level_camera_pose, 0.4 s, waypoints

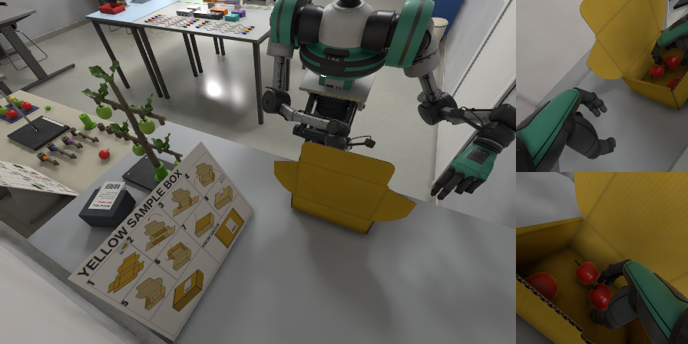R 205 686 484, -5 98 -17, -27 -17 -95, 46, tips 14 19 124, 24 80 125, 7 80 125, -10 42 56, -22 42 52. L 477 569 408, -16 98 -14, 74 21 64, 47, tips 15 -16 124, 24 -78 125, 6 -78 125, -9 -40 66, -21 -39 60. Base. Camera 1497, -5 75 66, 100 6 0
R551671371495598483473483405046t500500500i500500500m500500500r500500500l500500500 L619642352484598486574521564047t500500500i500500500m500500500r500500500l500500500 B500500500

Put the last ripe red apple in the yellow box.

R551672371495598483473483405063t501489500i500505500m499506500r500497507l501498507 Ll500501500
